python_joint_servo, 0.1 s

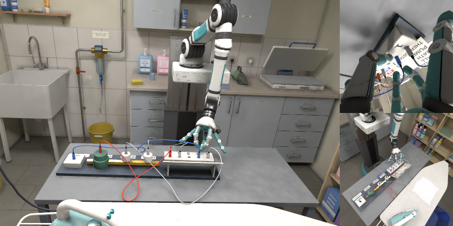R joints -17 51 135 35 -48 5, 508 28 86, 65 -25 -72, 67 -26 69, 35, tips 0 -27 147, 110 -36 132, 14 20 146, -15 20 147, -111 -36 131. Torso joints 892. Base. Camera 1527 -186 706, -91 5 -40, 3 100 6
arm.servo_j([-0.304, 0.888, 2.352, 0.616, -0.845, 0.080])
arm.gripper.move(0.035)
arm.move_thumb(0.000, -0.027, 0.147)
arm.move_index(0.110, -0.036, 0.132)
arm.move_middle(0.014, 0.020, 0.146)
arm.move_ring(-0.015, 0.020, 0.147)
arm.move_little(-0.111, -0.036, 0.131)
torso.move(0.892)
base.move(0.000, 0.000, 0.000)

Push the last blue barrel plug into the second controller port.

arm.servo_j([-0.314, 0.847, 2.381, 0.631, -0.834, 0.071])
arm.gripper.move(0.034)
arm.move_thumb(0.000, -0.025, 0.147)
arm.move_index(0.113, -0.037, 0.128)
arm.move_ring(-0.014, 0.020, 0.147)
arm.move_little(-0.113, -0.037, 0.129)
